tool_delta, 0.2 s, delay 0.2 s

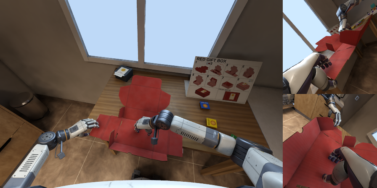R 13 689 278, 4 100 -1, -93 4 36, 51, tips 15 13 125, 21 80 125, 4 80 125, -12 80 122, -27 83 109. L -296 700 295, 42 85 32, -68 53 -51, 51, tips 15 -14 124, 21 -80 125, 4 -80 125, -12 -80 122, -27 -82 109. Base. Head 0 50. Camera 708, 0 76 64, 100 0 0

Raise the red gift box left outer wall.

R501495508503501500499t500501500i501498501m500499501r500499500l500500500 L521441457489506513500t501499500i500499500m500500500r499500500 B500500500
